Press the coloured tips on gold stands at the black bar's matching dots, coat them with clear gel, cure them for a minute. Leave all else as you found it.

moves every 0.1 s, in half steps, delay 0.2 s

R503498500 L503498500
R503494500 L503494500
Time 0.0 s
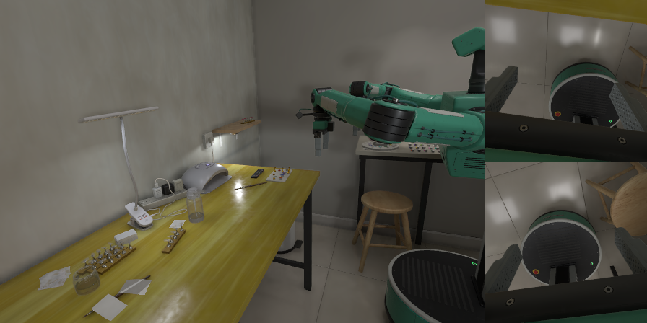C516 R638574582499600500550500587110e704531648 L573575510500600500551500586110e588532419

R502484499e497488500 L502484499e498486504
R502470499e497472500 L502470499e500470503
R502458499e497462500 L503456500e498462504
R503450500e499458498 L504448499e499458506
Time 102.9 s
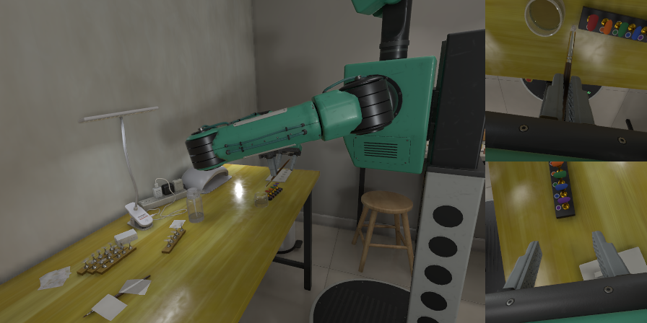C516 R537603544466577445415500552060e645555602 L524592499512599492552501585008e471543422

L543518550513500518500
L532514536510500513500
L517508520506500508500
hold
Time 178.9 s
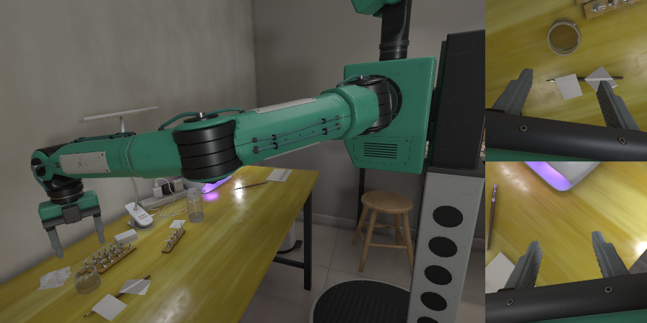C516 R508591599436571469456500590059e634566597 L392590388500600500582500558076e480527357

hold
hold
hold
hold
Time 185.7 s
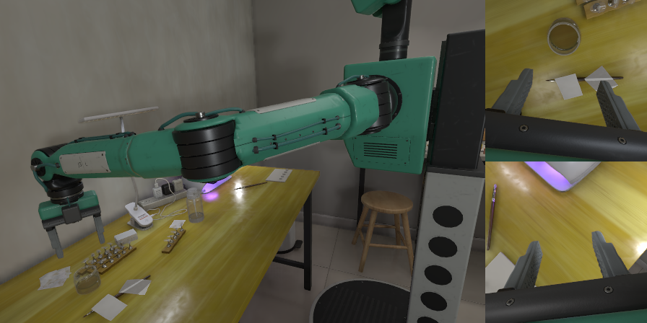C516 R508591599436571469456500590059e634566597 L392590388500600500582500558076e480527357

hold
hold
hold
hold
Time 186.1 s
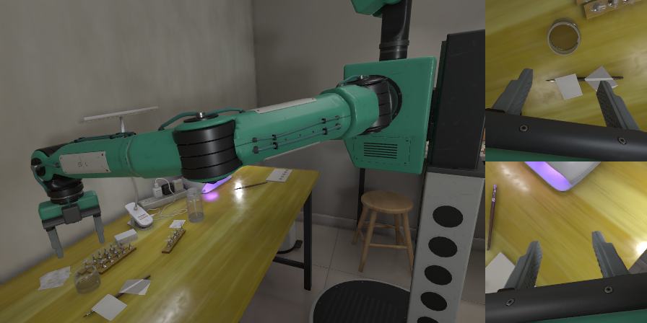C516 R508591599436571469456500590059e634566597 L392590388500600500582500558076e480527357

hold
hold
hold
hold
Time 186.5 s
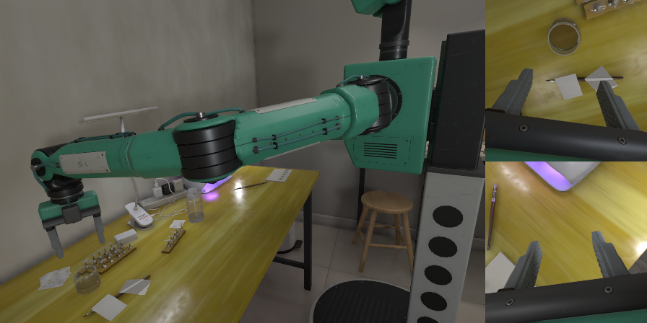C516 R508591599436571469456500590059e634566597 L392590388500600500582500558076e480527357

hold
hold
hold
hold
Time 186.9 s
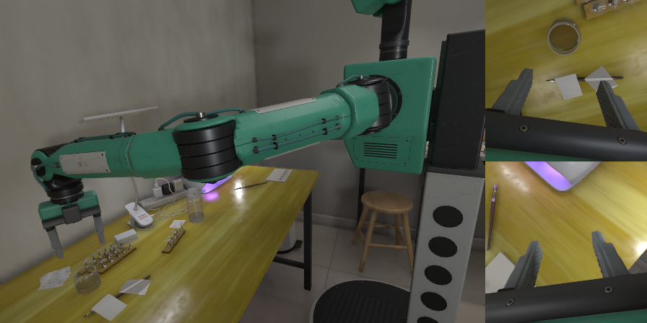C516 R508591599436571469456500590059e634566597 L392590388500600500582500558076e480527357

hold
hold
hold
hold
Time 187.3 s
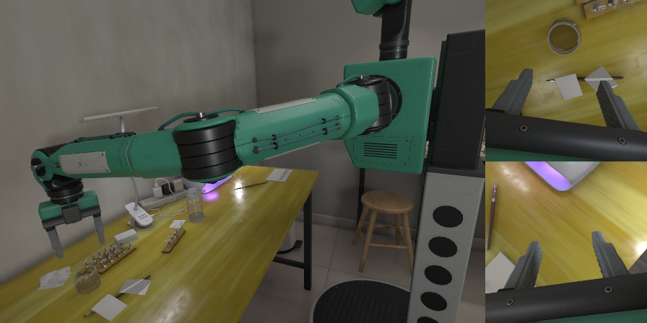C516 R508591599436571469456500590059e634566597 L392590388500600500582500558076e480527357

hold
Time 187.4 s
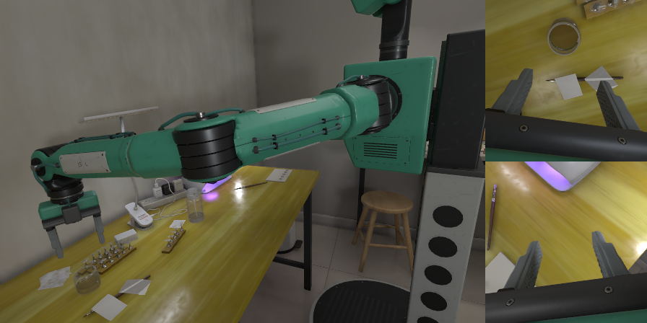C516 R508591599436571469456500590059e634566597 L392590388500600500582500558076e480527357

hold
hold
hold
hold
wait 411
done
